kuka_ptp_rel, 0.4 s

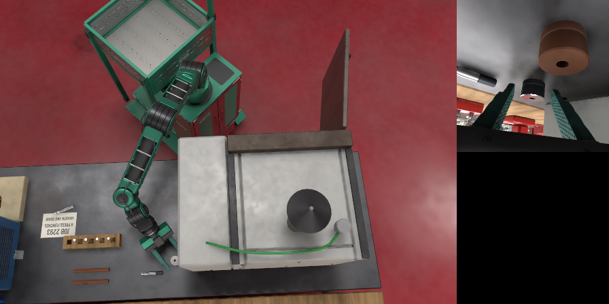R joints 59 48 -17 73 -54 12 -20, 797 -722 22, 76 -13 -64, 18 98 0, 66. Camera 1035 -628 1632, -23 24 -94, 74 68 -1

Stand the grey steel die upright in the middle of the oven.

PTP_REL {A1 0.02, A2 0.12, A3 0.00, A4 -0.12, A5 0.04, A6 0.04, A7 0.01}
GRIP(0.1)
